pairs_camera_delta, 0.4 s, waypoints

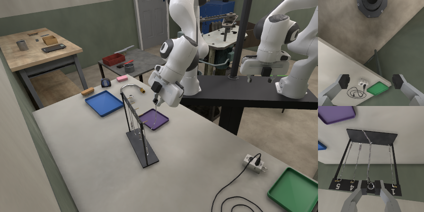R -9 -19 795, -46 82 34, 49 56 -67, 13. L 496 -128 902, 6 81 59, 99 4 -16, 80. Camera 696, -6 -80 -59

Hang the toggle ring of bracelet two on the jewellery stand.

R: position x=-17 y=+28 z=-39 rotation rx=-6.9 ry=+0.4 rz=+4.9 grip=-4 | L: position x=+0 y=+0 z=+0 rotation rx=+0.1 ry=+0.0 rz=+0.0
